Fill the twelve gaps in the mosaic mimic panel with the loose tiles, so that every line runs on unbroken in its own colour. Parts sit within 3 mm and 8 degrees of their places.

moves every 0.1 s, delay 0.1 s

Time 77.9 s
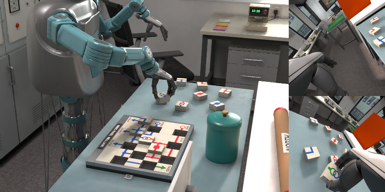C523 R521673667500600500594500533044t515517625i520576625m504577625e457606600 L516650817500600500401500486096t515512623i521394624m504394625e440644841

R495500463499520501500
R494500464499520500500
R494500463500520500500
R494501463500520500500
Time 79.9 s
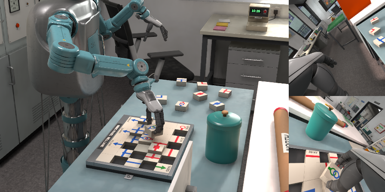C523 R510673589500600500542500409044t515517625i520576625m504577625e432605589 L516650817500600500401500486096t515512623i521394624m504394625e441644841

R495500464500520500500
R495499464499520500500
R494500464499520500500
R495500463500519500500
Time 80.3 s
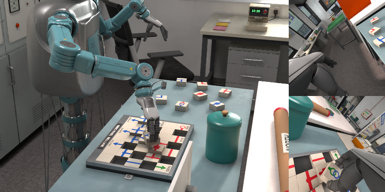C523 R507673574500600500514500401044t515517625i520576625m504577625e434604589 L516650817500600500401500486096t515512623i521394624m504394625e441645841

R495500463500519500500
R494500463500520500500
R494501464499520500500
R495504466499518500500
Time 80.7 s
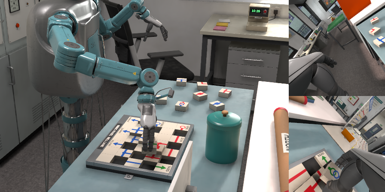C523 R505674559500600501486501401044t515517625i520576625m504577625e438605591 L516650817500600500401500486096t515512623i521394624m504394625e441645841

R496507471499516500500
R497506482500510500500
hold
hold
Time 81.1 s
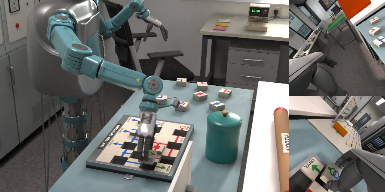C523 R504676550500600501471501404044t515517625i520576625m504577625e443607592 L516650817500600500401500486096t515512623i521394624m504394625e441645841

hold
R500507501497499498500
R501514501495498496500
R500516501496498497500
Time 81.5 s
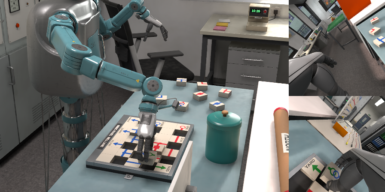C523 R504678551503600497472498404044t515517625i520576625m504577625e442608592 L516650817500600500401500486096t515512623i521394624m504394625e441645841

R500513500
R500512500
R500511500e504501502
R499514499t501535490m501489498
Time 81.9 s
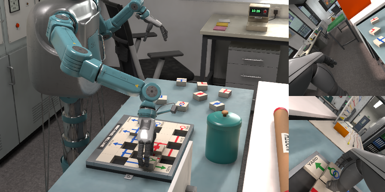C523 R504683551504600495473496404044t516517625i520575625m504576625e442610593 L516650817500600500401500486096t515512623i521394624m504394625e441644841

R500514498
R499510499
Rt503535490m501488497
hold
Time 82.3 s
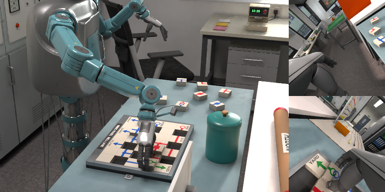C523 R505684551505600496472497404044t515517624i520575625m504576625e443610593 L516650817500600500401500486096t515512623i521394624m504394625e440644841

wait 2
R499505499t501518497i500488498m500494499
R499501499t499500500i500499500m500499500
R500500499t500499500i500501500m500501500
R500498499t500499500i500502500m500502500
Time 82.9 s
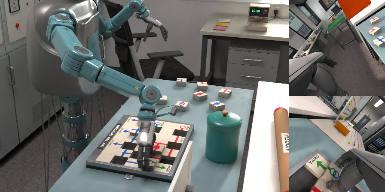C523 R504684551504600496473497404046t515515625i521576626m504576626e443610593 L516650817500600500401500486096t515512623i521394624m504394625e441645841

R500488499502501502500t500499500i500503500m500503500
R500480499504502504500t500499500i500503500m500503500
R500484499504502503500t500497500i500503500m500503500
Rt500499500m500501500
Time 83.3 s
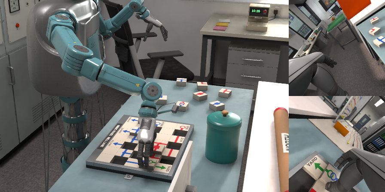C523 R504679551501600499471500404051t515513625i521579626m504580626e444608593 L516650817500600500401500486096t515512623i521394624m504394625e441644841

R500499500
Rt500501500
hold
R500501500t500506500i500494500m500494500
R500503500t500511500i500489500m500488500
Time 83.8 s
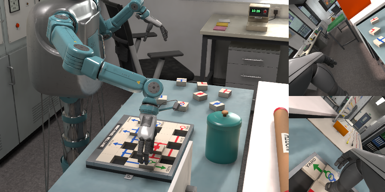C523 R504678551500600500471500404051t515513625i521580626m504579626e444608593 L516650817500600500401500486096t515512623i521394624m504394625e441644841

R500504500t500512500i500488500m500487500
R500503500t500511500i500494500m500494500
R500502500t500504500i500495500m500496500
R500502500t500504500
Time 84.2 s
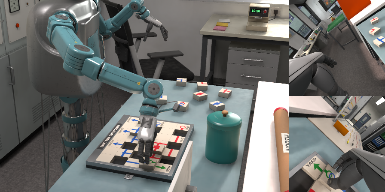C523 R504679550500600500471500404028t515526625i521569626m504568626e444608593 L516650817500600500401500486096t515512623i521394624m504394625e441644841

R501504500t500506498i500494499m500495499
R501508500t500502500i500499500m500499500
R500511500
R499513500m500501500
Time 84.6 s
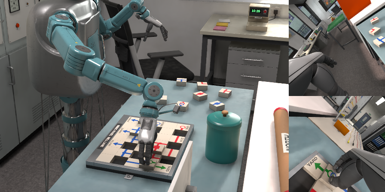C523 R505681550501600500471500404020t515529624i521565625m504565625e445609594 L516650817500600500401500486096t515512623i521394624m504394625e441644841

R499515500500500501500
Ri501502500m500501500
Rt500497500m500501500
hold
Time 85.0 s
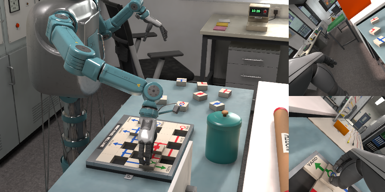C523 R505681551501600500470500404020t515530624i521565625m504565625e445610594 L515650817500600500401500486096t515512623i521394624m504394625e440644841

Rt500496501m500501501
R500513500t499492501i500506501m500506501
R500506500t500485501i500513501m500513501
R500498500t500476501i500521501m500517501
R499491503500498501500t500469500i501529500m500524500
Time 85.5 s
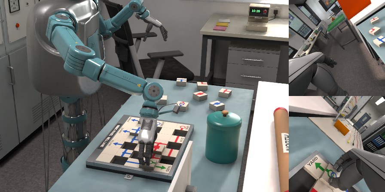C523 R505681551500600500471500404042t515518624i521575626m504575625e445609594 L516650817500600500401500486096t515512623i521394624m504394625e440645841

R500485509500497500500t500478499i500523499m500524499
R502484523500492500500t500488499i500512499m500516499
R505488536500487500500t500497500i499503500m500506500e487490494
R507495547500483500500t500501501i500499501e488492495
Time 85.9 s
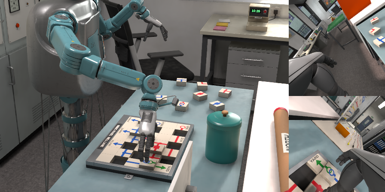C523 R505676559500600500482500402085t515497624i521597625m504597625e440606591 L516650817500600500401500486096t515512623i521394624m504394625e441644841

R507499554500481500500m500498501
R507500557500481501500i500499500
R507500557501481501500
R508500556501480500500
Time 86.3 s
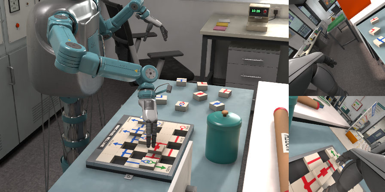C523 R508675582500600499509499400082t515498625i521595625m504595626e438606591 L516650817500600500401500486096t515512623i521394624m504394625e441644841

R507501556501480500500
R507501556501480500500e512500504
R507501556500481500500
R508500556500480500500
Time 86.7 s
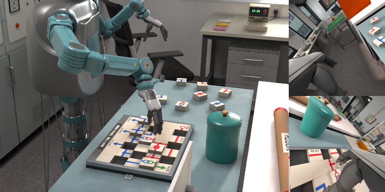C523 R511675606500600499537499407082t515499625i521595625m504595626e442606592 L516650817500600500401500486096t515512623i521394624m504394625e441645841

R507500556501480501500
R507500556501480500500
R507501557500481500500e526502513
R508501557500481500500
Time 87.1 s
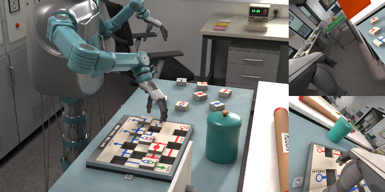C523 R513675630500600500562500422082t515499625i521595625m504595626e451608596 L516650817500600500401500486096t515512623i521394624m504394625e441645841

R508500556500480500500
R507500556501480501500
R507500556501480500500e528503522
R507500556501480500500
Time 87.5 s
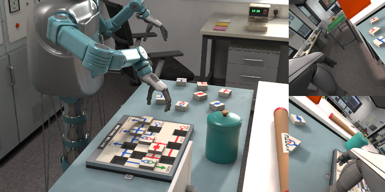C523 R516675653500600500582500443082t515499625i521595625m504595626e463610605 L516650817500600500401500486096t515512623i521394624m504394625e441644841

R507500556500480500500
R508500556500481500500
R508500556500481500500e526502530
R507501556501480500500e524500531
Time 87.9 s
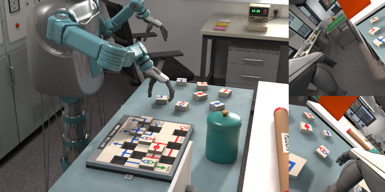C523 R519675677500600499595500468082t515499625i521595625m504595626e474612617 L516650817500600500401500486096t515512623i521394624m504394625e441644841

R507502554501481500500e521501530
R506507545501484500500e516505527
R504511533500488500500
R502509518500493500500
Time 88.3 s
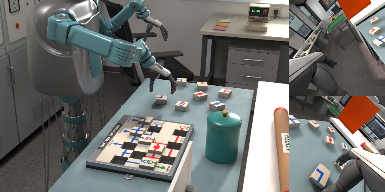C523 R521678696499600499600500491082t515499625i521595625m504595626e481613628 L516650817500600500401500486096t515512623i521394624m504394625e441644841

hold
hold
hold
hold
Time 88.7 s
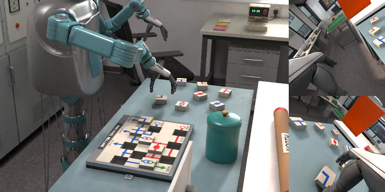C523 R522679698500600500600500493082t515499625i521595625m504595626e482614629 L516650817500600500401500486096t515512623i521394624m504394625e441644841

R500511500t500501500i500496500m500498500
R500521499501500499500t500507500i500491500m500492500
R500522499t500510500i500487500m500488500
R500516499t500510499i500487500m500488499
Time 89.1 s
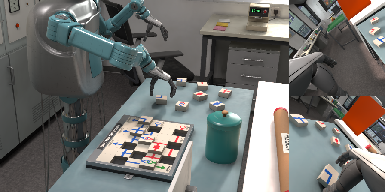C523 R522685698500600500600500493068t515504625i521587625m504588626e481618630 L516650817500600500401500486096t515512623i521394624m504394625e441644841

R500509501t500509499i500487500m500488499
R500504501t500510500i500488500m500488500
R500501500t500511500i500490500m500489500
R500498499t500499500i500501500m500501500
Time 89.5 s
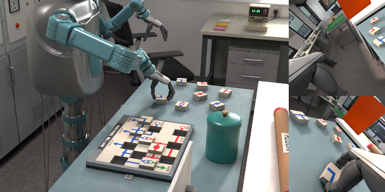C523 R522687698501600501600499493047t515513625i521574626m504575625e480619630 L516650817500600500401500486096t515512623i521394624m504394625e441644841

R500488499t501512499i500493499m500500499e502490498
R499477498500501500500t502525495i499485496m500496498e503484497
R496469488500505500500t502534492i499478494m500490497
R492467475500510500500
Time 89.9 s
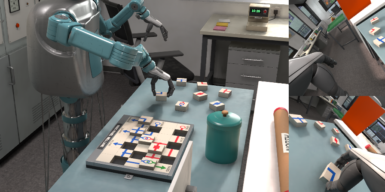C523 R521679696501600501600499490045t515515624i521575625m504576625e481614628 L516650817500600500401500486096t515512623i521394624m504394625e441645841

R488477460500514500500t503534491i499475493m500487497
R484490450500518501500e480493469
R483498446500520501500e476496468
R483499446499521500500e474498469
